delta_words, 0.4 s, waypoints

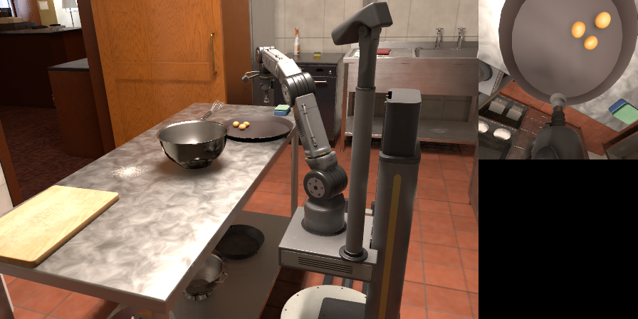R 98 444 1716, 0 100 0, -45 0 89, 40. Base. Camera 580, -2 38 92, 100 5 0

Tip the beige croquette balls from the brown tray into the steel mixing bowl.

R left 54 down 52 away 18 ccw 11 B500500500
